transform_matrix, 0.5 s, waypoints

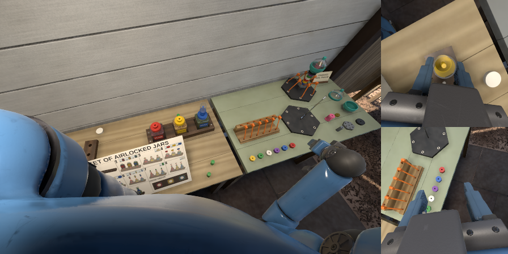R 447 -428 317, 58 -34 -74, -52 -86 -1, 68. L 37 570 87, -44 6 -90, 13 99 0, 39. Base. Camera 96 16 887, 49 12 -86, 24 -97 0
right matrix: 0.633 -0.515 0.578 0.447 -0.391 -0.857 -0.336 -0.428 0.668 -0.013 -0.744 0.317; gripper: 0.068
left matrix: -0.890 0.128 -0.438 0.037 0.115 0.992 0.057 0.570 0.441 0.001 -0.897 0.087; gripper: 0.039
base: 0.000 0.000 0.000

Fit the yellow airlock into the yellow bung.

right matrix: 0.633 -0.515 0.578 0.447 -0.391 -0.857 -0.336 -0.428 0.669 -0.013 -0.744 0.316
left matrix: -0.890 0.128 -0.437 0.037 0.114 0.992 0.057 0.570 0.441 0.001 -0.898 0.098; gripper: 0.026
